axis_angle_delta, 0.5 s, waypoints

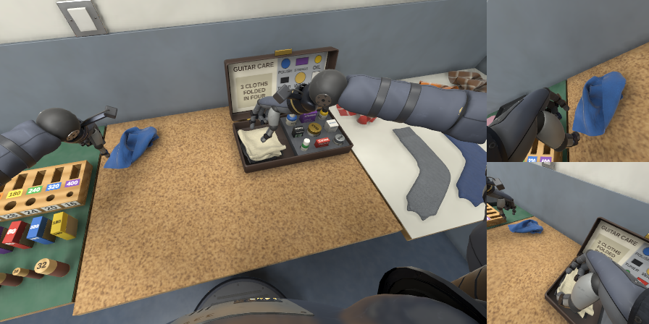R 529 -110 183, -14 35 -93, 92 38 0, 26, tips 15 19 124, 15 75 125, 6 44 74, -10 40 66, -21 39 60. L 610 370 96, 0 -1 -100, -91 -41 1, 30, tips 15 -16 124, 15 -78 126, 6 -44 75, -10 -40 66, -22 -39 60. Base. Head -8 55. Camera 122 -10 626, 57 -8 -82, -14 -99 0

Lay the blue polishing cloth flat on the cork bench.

right position: -1.2 1.1 0.4; rotation: 0.73 0.27 -0.63 12.7; gripper: 2.6; thumb: 0.0 0.0 0.0; index: 0.0 -0.1 0.0; middle: 0.0 -0.1 0.0; ring: 0.0 0.0 0.0; little: 0.0 0.0 -0.1
left position: 0.7 2.2 -5.5; rotation: 0.05 0.00 1.00 6.9; gripper: 3.0; thumb: 0.0 -0.1 0.0; index: 0.0 0.1 0.0; middle: 0.0 0.0 -0.1; ring: 0.0 0.0 -0.1; little: 0.0 0.0 0.0
head: -0.2 0.0
